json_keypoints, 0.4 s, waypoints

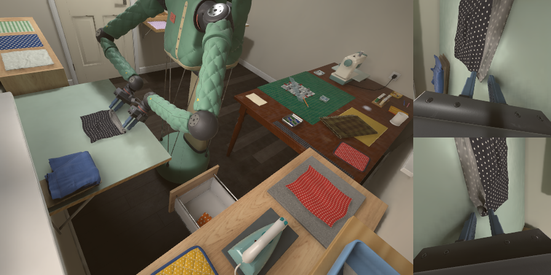R 544 -54 826, 75 1 -66, 66 1 75, 27. L 542 141 826, 75 1 -66, -66 -1 -75, 27. Base. Camera 837 1038 1663, -53 -50 -69, -78 61 16
{"right": {"points": [453.2, -55.0, 905.0, 528.0, -54.5, 808.3, 559.1, -53.9, 843.8]}, "left": {"points": [451.9, 139.7, 904.9, 526.8, 140.6, 808.3, 557.6, 141.1, 843.5]}, "base": [0.0, 0.0, 0.000]}

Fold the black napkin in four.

{"right": {"points": [443.3, -54.2, 926.8, 509.0, -53.4, 823.6, 543.3, -53.0, 856.3]}, "left": {"points": [440.8, 138.2, 926.3, 506.4, 139.2, 823.2, 540.6, 139.7, 855.7]}}
